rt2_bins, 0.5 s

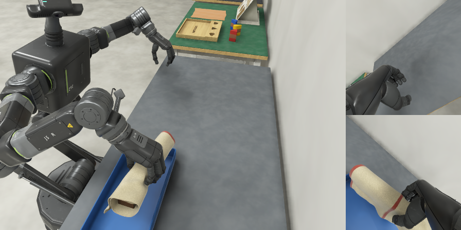R 565 -440 157, 1 0 -100, 100 8 1, 40, tips 18 7 124, 21 63 126, 4 61 127, -12 59 122, -28 56 109. L 414 248 118, 0 0 -100, -100 0 0, 37, tips 15 -21 124, 21 -73 126, 4 -73 125, -12 -72 122, -28 -75 109. Base. Camera 723 -878 690, -17 78 -60, 97 24 3

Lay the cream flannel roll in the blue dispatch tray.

0 126 129 110 128 128 128 188 128 128 128 128 128 128 128 128 128 128 128 128 128 128 128 128 128 128 128 128 128 157 128 128 128 128 128 128 128 128 128 128 128 128 128 128 128 128 128 128
